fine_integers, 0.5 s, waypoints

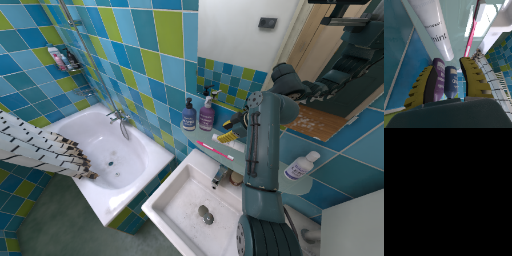R 552 -309 1249, 54 24 -81, -61 77 -18, 51. Base. Head -25 45. Camera 274 -34 1647, 64 -30 -71, -42 -91 0
55181,-30898,124861,-8862,23532,451,5104,0,0,0,-4355,7867

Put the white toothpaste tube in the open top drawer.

56134,-31774,119648,-8719,23517,487,5031,-7,-3,1,-4353,7867
